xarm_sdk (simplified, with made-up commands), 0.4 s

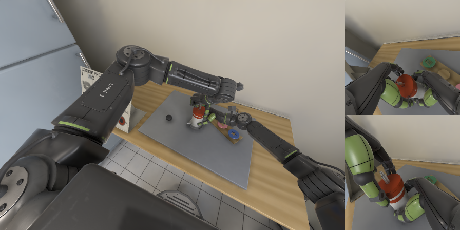R 530 56 76, -40 75 -53, 89 46 0, 53, tips 14 12 124, 23 80 125, 7 80 125, -10 43 56, -22 42 51. L 528 59 153, 0 0 -100, -66 -75 0, 76, tips 15 -1 125, 24 -92 126, 6 -92 125, -10 -40 66, -21 -39 60. Base. Camera 96 29 586, 60 26 -76, 39 -92 0
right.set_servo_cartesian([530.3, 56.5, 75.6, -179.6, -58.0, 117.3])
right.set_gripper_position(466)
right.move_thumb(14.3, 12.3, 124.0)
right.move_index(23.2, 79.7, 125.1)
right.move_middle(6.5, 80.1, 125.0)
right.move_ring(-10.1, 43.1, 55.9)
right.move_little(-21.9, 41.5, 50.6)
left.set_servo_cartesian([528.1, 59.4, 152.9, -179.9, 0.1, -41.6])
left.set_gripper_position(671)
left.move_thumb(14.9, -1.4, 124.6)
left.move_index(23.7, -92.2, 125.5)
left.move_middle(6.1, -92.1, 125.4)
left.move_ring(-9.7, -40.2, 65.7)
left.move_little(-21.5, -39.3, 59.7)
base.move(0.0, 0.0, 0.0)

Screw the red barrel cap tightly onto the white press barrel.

right.set_servo_cartesian([530.6, 56.5, 75.4, -179.6, -57.9, 117.3])
right.set_gripper_position(336)
right.move_thumb(16.3, 39.7, 118.9)
right.move_index(22.6, 65.9, 123.5)
right.move_middle(5.5, 68.1, 122.0)
right.move_ring(-10.2, 43.3, 55.8)
right.move_little(-21.1, 40.8, 51.3)
left.set_servo_cartesian([528.0, 59.4, 152.4, -179.8, 0.3, -40.3])
left.set_gripper_position(629)
left.move_thumb(14.9, -5.4, 124.6)
left.move_index(23.7, -88.2, 125.5)
left.move_middle(6.1, -87.1, 125.4)
left.move_ring(-9.8, -40.2, 66.0)
left.move_little(-21.2, -39.0, 59.5)
base.move(0.0, -0.1, 0.0)
